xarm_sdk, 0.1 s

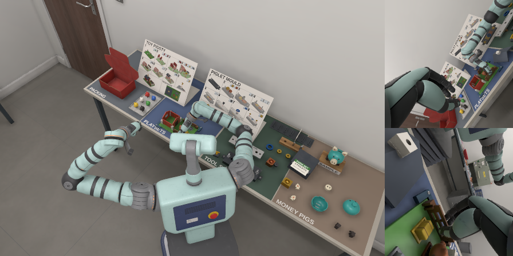R 550 -46 38, 24 34 -91, -70 71 8, 13, tips 12 27 105, 18 52 105, 4 52 105. L 398 201 333, 42 -5 -91, -58 76 -31, 14, tips 13 -26 105, 18 -52 105, 3 -52 105. Base. Camera -437 173 1420, 58 -17 -80, -26 -97 2
right.set_servo_cartesian([549.8, -45.8, 37.7, 175.2, 23.9, -137.0])
right.set_gripper_position(139)
right.move_thumb(12.1, 26.5, 104.8)
right.move_index(17.7, 52.2, 105.4)
right.move_middle(3.6, 52.5, 105.2)
left.set_servo_cartesian([398.5, 200.9, 332.7, -161.1, 16.5, -137.1])
left.set_gripper_position(147)
left.move_thumb(12.6, -25.9, 104.8)
left.move_index(17.6, -52.5, 105.2)
left.move_middle(3.0, -52.3, 105.2)
base.move(0.0, 0.0, 0.0)

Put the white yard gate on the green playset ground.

right.set_servo_cartesian([550.2, -47.1, 48.1, 175.2, 23.8, -137.5])
right.set_gripper_position(147)
right.move_thumb(11.6, 25.9, 104.9)
right.move_index(17.8, 52.3, 105.4)
right.move_middle(3.8, 52.6, 105.0)
left.set_servo_cartesian([398.4, 200.8, 332.8, -161.1, 16.5, -137.1])
left.move_thumb(12.7, -25.9, 104.8)
left.move_index(17.2, -52.6, 105.2)
left.move_middle(3.0, -52.4, 105.2)
base.move(-0.1, 0.0, 0.0)
